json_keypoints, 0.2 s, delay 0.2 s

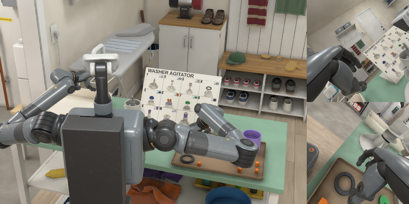R 411 -311 71, 0 1 -100, 26 96 1, 38, tips 17 9 115, 27 84 117, 6 44 75, -13 40 67. L 604 143 285, 46 -36 -81, -64 50 -58, 36, tips 17 -20 123, 26 -73 124, 6 -73 124, -15 -73 121. Base. Camera -1220 -272 1161, 88 7 -46, 8 -100 1
{"right": {"points": [411.0, -312.8, 191.2, 403.4, -339.6, 70.9, 418.7, -283.3, 71.6], "thumb": [16.8, 8.9, 115.2], "index": [27.2, 83.9, 116.6], "middle": [5.6, 43.6, 74.7], "ring": [-13.1, 40.4, 66.7]}, "left": {"points": [549.0, 186.1, 383.0, 586.3, 157.2, 269.2, 622.1, 129.2, 301.7], "thumb": [17.0, -20.3, 123.3], "index": [25.9, -72.6, 124.4], "middle": [5.6, -72.6, 124.2], "ring": [-14.9, -73.3, 121.1]}, "base": [0.0, 0.0, 0.000]}

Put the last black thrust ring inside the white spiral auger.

{"right": {"points": [411.3, -313.0, 182.9, 403.8, -339.7, 62.6, 419.0, -283.6, 63.2], "thumb": [16.9, 8.8, 115.3], "index": [26.8, 83.3, 116.4], "middle": [5.6, 43.7, 74.8], "ring": [-13.2, 40.6, 66.4]}, "left": {"thumb": [17.1, -20.3, 123.3], "index": [25.8, -72.6, 124.4], "middle": [5.6, -72.7, 124.2], "ring": [-15.4, -72.8, 121.1]}}
